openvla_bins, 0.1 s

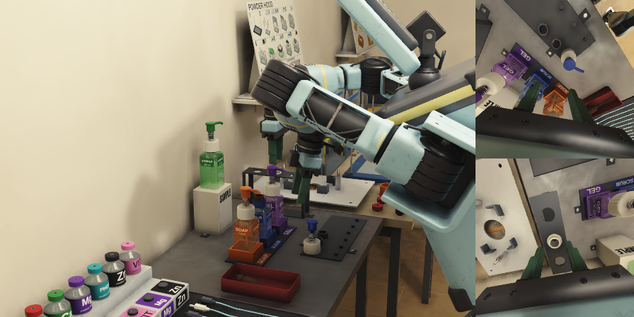R 116 -2 1909, 2 96 27, -40 26 -88, 42. L 158 93 1634, -17 94 31, 13 33 -93, 54. Base. Camera 1491, -2 -96 -28

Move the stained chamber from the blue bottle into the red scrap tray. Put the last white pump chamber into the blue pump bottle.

128 128 128 128 128 128 98 121 123 130 128 137 139 124 128 128 128
